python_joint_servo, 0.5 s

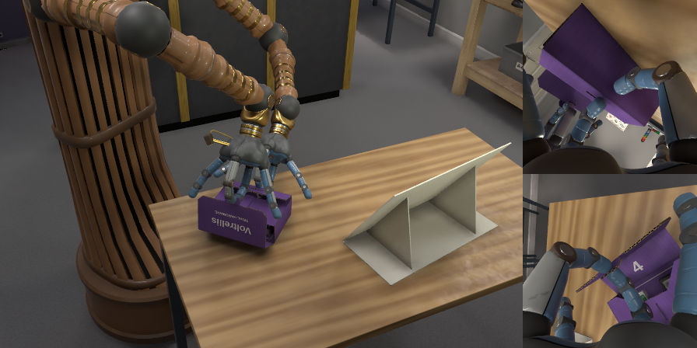R joints 16 98 -130 105 77 -89 -13, 626 -204 150, 15 -64 -76, -17 74 -65, 0, tips 0 -10 162, 116 0 177, 0 6 161, -124 0 174. L joints 64 49 -113 106 79 -35 -43, 585 -25 63, 20 -81 -54, -13 53 -84, 24, tips 0 22 163, 146 0 158, 0 -22 163, -146 0 157. Torso joints 400. Base. Camera 1301 -1022 1010, -47 66 -59, 82 58 0
right.servo_j([0.283, 1.713, -2.266, 1.824, 1.348, -1.556, -0.221])
right.gripper.move(0.000)
right.move_thumb(0.000, -0.010, 0.162)
right.move_index(0.116, 0.000, 0.177)
right.move_middle(0.000, 0.006, 0.161)
right.move_ring(-0.124, 0.000, 0.174)
left.servo_j([1.110, 0.847, -1.969, 1.848, 1.376, -0.603, -0.752])
left.gripper.move(0.024)
left.move_thumb(0.000, 0.022, 0.163)
left.move_index(0.146, 0.000, 0.158)
left.move_middle(0.000, -0.022, 0.163)
left.move_ring(-0.146, 0.000, 0.157)
torso.move(0.400)
base.move(0.000, 0.000, 0.000)

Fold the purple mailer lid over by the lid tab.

right.servo_j([0.299, 1.729, -2.267, 1.831, 1.357, -1.541, -0.231])
right.move_thumb(0.000, -0.012, 0.162)
right.move_middle(0.000, 0.007, 0.161)
right.move_ring(-0.126, 0.000, 0.173)
left.servo_j([1.107, 0.844, -1.971, 1.840, 1.373, -0.603, -0.754])
left.gripper.move(0.022)
left.move_middle(0.000, -0.019, 0.162)
torso.move(0.402)
